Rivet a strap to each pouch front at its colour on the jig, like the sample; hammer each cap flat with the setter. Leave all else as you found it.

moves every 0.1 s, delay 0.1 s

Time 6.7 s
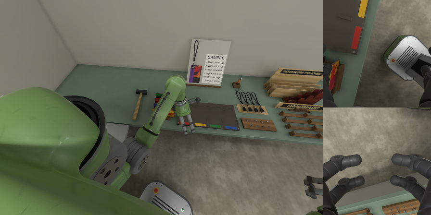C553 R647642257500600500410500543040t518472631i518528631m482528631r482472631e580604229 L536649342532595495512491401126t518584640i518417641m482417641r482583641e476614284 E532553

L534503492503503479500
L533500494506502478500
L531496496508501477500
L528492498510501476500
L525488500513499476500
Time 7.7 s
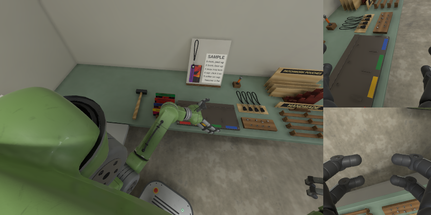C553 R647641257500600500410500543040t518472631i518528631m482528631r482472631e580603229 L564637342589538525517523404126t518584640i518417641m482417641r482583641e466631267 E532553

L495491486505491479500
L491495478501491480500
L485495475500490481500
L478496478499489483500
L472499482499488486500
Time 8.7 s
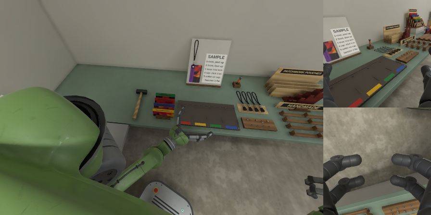C553 R647641257500600500410500543040t518472631i518528631m482528631r482472631e580603229 L540632329575493565566506425126t518584640i518417641m482417641r482583641e433631243 E532553

L462507498497487498500
L464507499497488499500
L467506499496489500500
L471506500497490500500
L475505500498492501500
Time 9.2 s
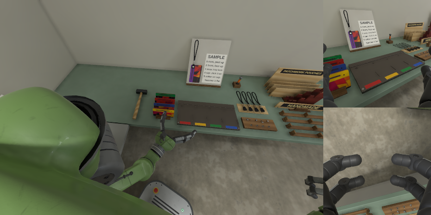C553 R647641257500600500410500543040t518472631i518528631m482528631r482472631e580603229 L521635329559497581581500441126t518584640i518417641m482417641r482583641e419623240 E532553

L480504500498494501500
L486503500498495500500
L491502500499497500500
hold
hold
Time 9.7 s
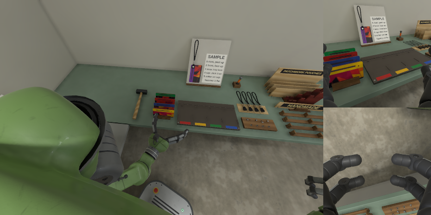C553 R647641257500600500410500543040t518472631i518528631m482528631r482472631e580603229 L512637329552500585585500448126t518584640i518417641m482417641r482583641e414618241 E532553

L500500500
R500503500e500504500 L500503500e500504500
R499510500e500511500 L499511500e500511500
R499518500e500518500 L499518500e500518500
R500521500e500521500 L500520500e500521500
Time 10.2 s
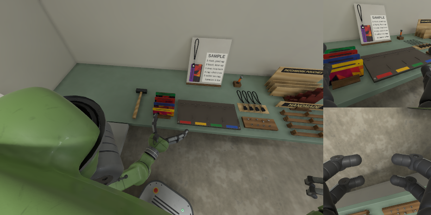C553 R647641257500600500410500543040t518472631i518528631m482528631r482472631e580603229 L512638329552500586586500448126t518584640i518417641m482417641r482583641e414617241 E532553

R500518499e500519500 L500518500e500520500
R499511499e500512500 L499512500e500513500
hold
hold
R500500500
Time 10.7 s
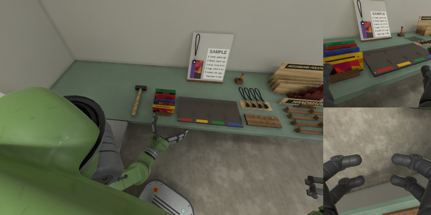C553 R647641257500600500410500543040t518472631i518528631m482528631r482472631e580603229 L512637329552500586586500448126t518584640i518417641m482417641r482583641e414618240 E532553

B505498506
B515494518
B528489534
L504502503 B539484547
B548481557
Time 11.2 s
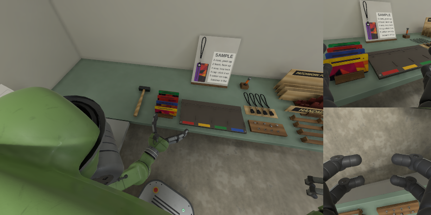C552 R648640258501600500410500543040t518472631i518528631m482528631r482472631e581604228 L513637330552499585585500448126t518584640i518417641m482417641r482583641e415619242 E532553

B554479564
B557479567
B556480567
B552481563
B545483555
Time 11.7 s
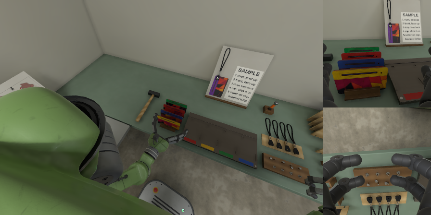C553 R647642257500600500410500543040t518472631i518528631m482528631r482472631e577603226 L512637329552500586586500448126t518584640i518417641m482417641r482583641e411618241 E531553

B536486544
R497498497 B525490531
B513495516
hold
hold
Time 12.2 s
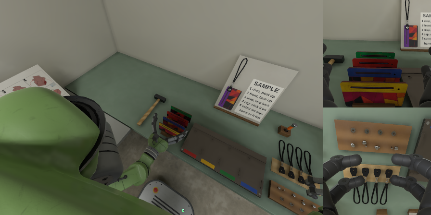C553 R646642257500600499410500543040t518472631i518528631m482528631r482472631e578603228 L511637328552500586586500448126t518584640i518417641m482417641r482583641e412618239 E531553

hold
hold
hold
hold
hold
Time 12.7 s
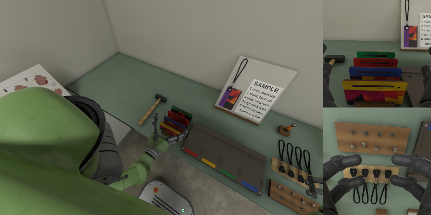C553 R647641257500600500410500543040t518472631i518528631m482528631r482472631e580604229 L512637329552500586586500448126t518584640i518417641m482417641r482583641e414618240 E532553

hold
hold
hold
E490500
E465501
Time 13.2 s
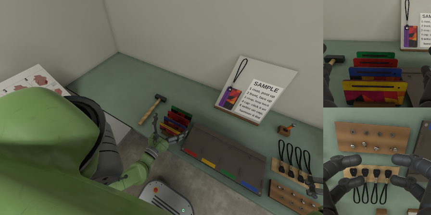C553 R647641258500600500410500543040t518472631i518528631m482528631r482472631e581604230 L512637329552500586586500448126t518584640i518417641m482417641r482583641e414618240 E531553

E433503
E407504
E399504
E412503
E442502
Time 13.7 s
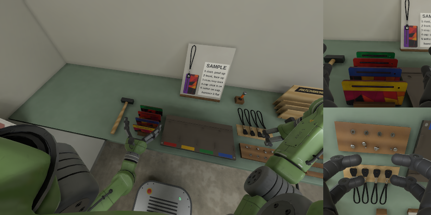C554 R626641312500600500400500505040t518472631i518528631m482528631r482472631e575603260 L474637325515500599599500485126t518584640i518417641m482417641r482583641e418618206 E509554

hold
hold
hold
hold
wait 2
R496507494500496500500t500505500i500498500m500498500r500502500
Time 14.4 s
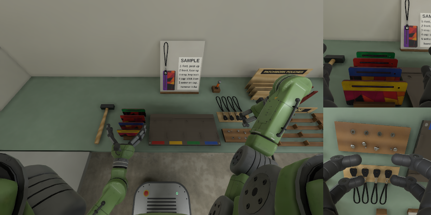C554 R613641330500600500401500490040t518472631i518528631m482528631r482472631e570603271 L460637320500500600600500500126t518584640i518417641m482417641r482583641e423618193 E500554

R492517488500492500500t500508500i500492500m500492500r500508500
R488526482500488500500i500489500m500489500r500511500
R485533478500485500500t500506500i500495500m500495500r500505500
R485537477500485500500t500501500i500495500m500495500r500505500
R487536481500488500500i500497500m500497500r500503500
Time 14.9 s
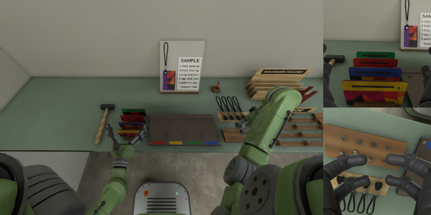C554 R608652323500600500404500473024t518480631i518519631m482519631r482481631e565611263 L460637320500500600600500500126t518584640i518417641m482417641r482583641e423618193 E500554

R492529489500493500500t500501500
R497521496500497500500t500504500
R499511499t500502499i500496499m500496499r500504499
Rt500505497i500491496m500491496r500509496
Rt500501499i500499499m500499499r500501499
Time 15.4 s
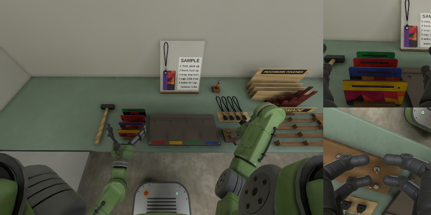C554 R604665317500600500408500461017t518483631i518516630m482516630r482484630e560619256 L460637320500500600600500500126t518584640i518417641m482417641r482583641e423618193 E500554

Rt500501501i500503501m500503501r500497501
hold
hold
hold
hold
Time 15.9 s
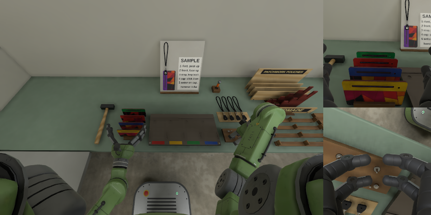C554 R604665317500600500408500461016t518484631i518516630m482516630r482484630e560619256 L460637320500500600600500500126t518584640i518417641m482417641r482583641e423618193 E500554

R500500500
hold
R500500500
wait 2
R501506500
R501511500
R500511499
R500510500501499500500
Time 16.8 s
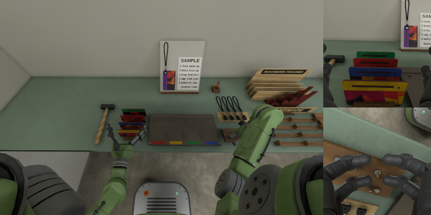C554 R605668317500600500408500461016t518484631i518516630m482516630r482484630e560620257 L460637320500500600600500500126t518584640i518417641m482417641r482583641e423618193 E500554

R500509500
R500508499500500500500
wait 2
R499500500
Rt500503500i500498500m500498500r500502500
Rt500506500i500495500m500496500r500504500
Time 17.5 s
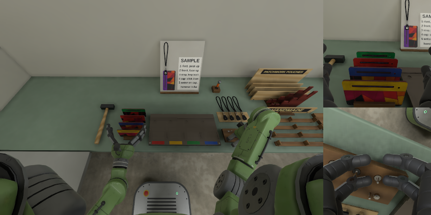C554 R605672318500600501408500461016t518484631i518516630m482516630r482484630e560622256 L460637320500500600600500500126t518584640i518417641m482417641r482583641e423618194 E500554

Rr500504500
Rt500504500i500495500m500496500r500504500
Rt500503500i500495500m500496500r500504500
Rt500503500i500495500m500496501r500504501
Rt500503500i500495500m500501500r500499500
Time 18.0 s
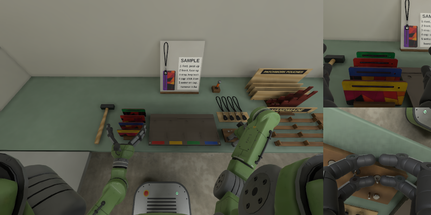C554 R605672318500600500408500461003t518491631i518510630m482511630r482489630e560622256 L460637320500500600600500500126t518584640i518417641m482417641r482583641e423618194 E500554

Rt500504500i500496500r500499500
Rt500500499i500498499m500496498r500504498
R500500500t500501498i500497497m500495498r500505498
Ri500497498m500495499
hold
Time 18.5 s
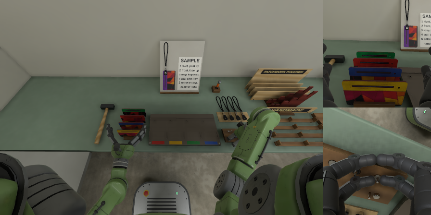C554 R605672318500600500408500461000t518493631i518506630m482510630r482490630e560622256 L460637320500500600600500500126t518584640i518417641m482417641r482583641e423618194 E500554

hold
hold
R500489500
R497478500
R486474503500498500500
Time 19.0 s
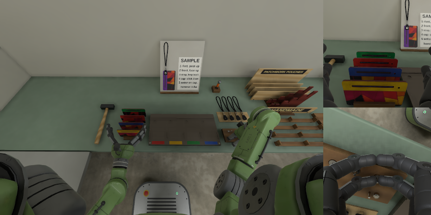C554 R605670318500600500408500461000t518493630i518506630m482508630r482491630e560621256 L460637320500500600600500500126t518584640i518417641m482417641r482583641e423618193 E500554

R473475507500496500500
R460485510500494500500
R451495513500493501500
R448499513499493501500
R448500513500493501500
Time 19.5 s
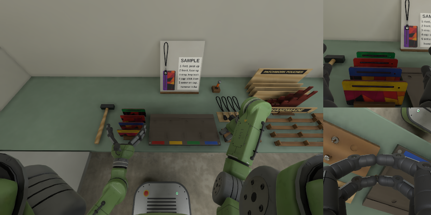C554 R588661322500600501412501453000t518493630i518506630m482508630r482491630e556618254 L460637320500500600600500500126t518584640i518417641m482417641r482583641e423618194 E500554

R447500514500492501500
R447501514500492501500
R448500514500493501500
R447500514500493501500e494500509
R447500514501492501500e493498512
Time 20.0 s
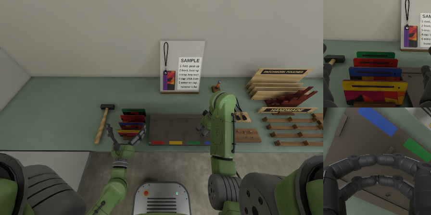C554 R559661329501600500419500441000t518493630i518506630m482508630r482491630e552619255 L460637320500500600600500500126t518584640i518417641m482417641r482583641e423618194 E500554

R447500514501492501500
R447500514500493501500
R448500514500493501500
R448500514500492501500
R447499514501492501500
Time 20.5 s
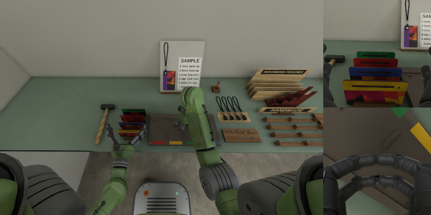C554 R530661336501600500428500430000t518493630i518506630m482508630r482491630e547618264 L460637320500500600600500500126t518584640i518417641m482417641r482583641e423618194 E500554

R447499514501493501500
R448500514500493501500
R452503513500493501500
R459506511501494501500
R474511507501496501500
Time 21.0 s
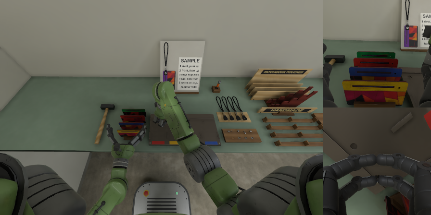C554 R502662343501600499439500421000t518493630i518506630m482508630r482491630e535617277 L460637320500500600600500500126t518584640i518417641m482417641r482583641e423618193 E500554

R490514503
R499510501
hold
hold
hold
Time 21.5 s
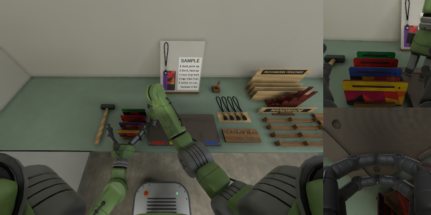C554 R494667345501600500442500419000t518493630i518506630m482508630r482491630e532619280 L460637320500500600600500500126t518584640i518417641m482417641r482583641e423618193 E500554

hold
hold
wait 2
R502500499
hold
R501499499
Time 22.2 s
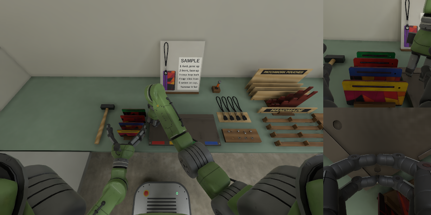C554 R495667345500600500442500419000t518493630i518506630m482508630r482491630e532619279 L460637320500500600600500500126t518584640i518417641m482417641r482583641e423618193 E500554

hold
hold
hold
R501508499
R500515498
R500515499
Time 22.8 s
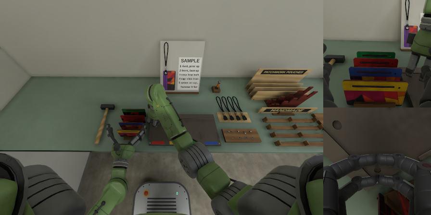C554 R495668345500600500442500419000t518493630i518506630m482508630r482491630e532619279 L460637320500500600600500500126t518584640i518417641m482417641r482583641e423618193 E500554

R501511499
R501506499
hold
Rt500503499i500496498m500496498r500505499
hold
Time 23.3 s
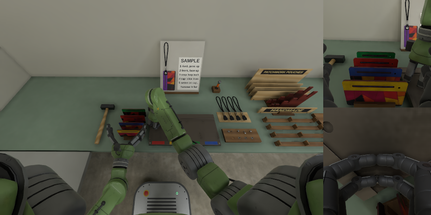C554 R495673345500600500442500419000t518493630i518506630m482508630r482491629e532622279 L460637320500500600600500500126t518584640i518417641m482417641r482583641e423618194 E500554

Rr500504498
Rt500499499i500499499m500499499r500501499
Rt500494500i500505500m500504500r500496500
Rt500491501i500510501m500507501r500492501
Rt500492501m500508501r500492501
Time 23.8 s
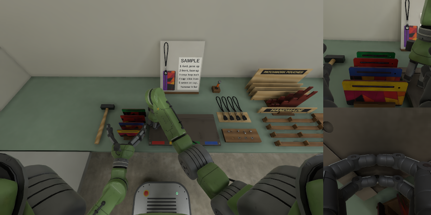C554 R495673345500600500442501419000t518492630i518506630m482509630r482492629e532622279 L460637320500500600600500500126t518584640i518417641m482417641r482583641e423618193 E500554

Rt500494501i500508501m500507501r500492502
Rt500496501i500506501m500505501r500494502
Rr500494502
R501500500i500503501m500502501
R502492500r500495502
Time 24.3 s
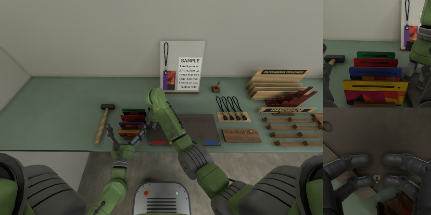C554 R495673345500600501442501419018t518483631i518517630m482517630r482485630e532622279 L460637320500500600600500500126t518584640i518417641m482417641r482583641e423618194 E500554

R504482499t500501500i500499500m500499500r500496502
R513474497500501501500r500501501
R526474493500503500500i500498500m500498500r500503500
R539483489500505500500t500501500r500503499
R549494487499507500500i500499500m500499500r500502499
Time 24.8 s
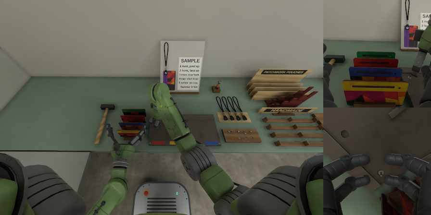C554 R500663344500600501440500420018t518483631i518517631m482517631r482482632e535619277 L461637320500500600600500500126t518584640i518417641m482417641r482583641e423618193 E500554

R553499487499507500500
R553500487499507499500
R553500487500507499500
R553499487500507499500
R552499487499507499500e513495481 Le500501500
